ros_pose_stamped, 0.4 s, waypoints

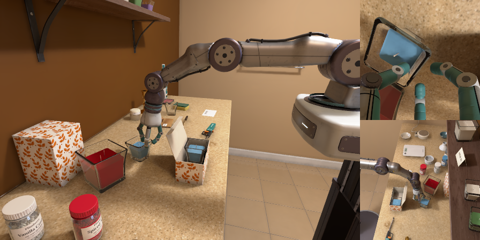R 610 -13 83, 18 -1 -98, -94 30 -18, 32, tips 0 -23 124, 19 11 123, -19 11 123. Camera 336 601 425, 23 -91 -36, -97 -25 1
pose: {position: {x: 0.6100, y: -0.0129, z: 0.0827}, orientation: {x: -0.588, y: 0.803, z: -0.057, w: 0.072}}
gripper: {position: 0.0317}
thumb: {thumb_x: 0.0000, thumb_y: -0.0227, thumb_z: 0.1236}
index: {index_x: 0.0194, index_y: 0.0112, index_z: 0.1230}
middle: {middle_x: -0.0195, middle_y: 0.0112, middle_z: 0.1232}

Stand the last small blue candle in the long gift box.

pose: {position: {x: 0.6125, y: -0.0130, z: 0.0722}, orientation: {x: -0.583, y: 0.807, z: -0.055, w: 0.073}}
gripper: {position: 0.0321}
thumb: {thumb_x: 0.0000, thumb_y: -0.0229, thumb_z: 0.1236}
index: {index_x: 0.0196, index_y: 0.0115, index_z: 0.1230}
middle: {middle_x: -0.0193, middle_y: 0.0111, middle_z: 0.1238}
